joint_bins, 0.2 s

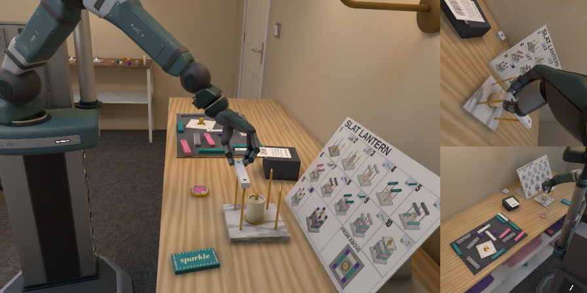R joints -58 34 94 12 -26, 402 551 165, 28 -5 -96, 20 98 1, 17, tips 15 29 124, 22 61 125, 4 62 125. Torso joints 615. Base. Camera 1156 249 545, -87 29 -39, 29 95 5

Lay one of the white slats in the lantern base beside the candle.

128 129 128 126 128 6 128 128 128 128 128 128 128 128 128 128 128 128 128
